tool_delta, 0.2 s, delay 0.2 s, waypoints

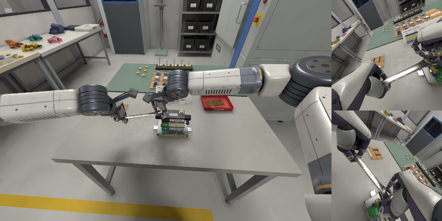R -34 404 414, -2 100 -4, -54 2 84, 21, tips 17 22 107, 17 71 108, 6 45 63, -10 43 56, -22 42 51. L -176 400 370, 17 98 2, 30 -3 -95, 0, tips 12 -41 122, 18 -47 122, 7 -45 63, -10 -44 56, -22 -42 51. Base. Head -2 43. Camera 532, 0 68 73, 100 0 0

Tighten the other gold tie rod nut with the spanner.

R489502503500500500485t502518493i503484493m500500500r501498501l500499501 L510494505501501500500t511464480i507530478m500500501r500500500l501501501 B500500500
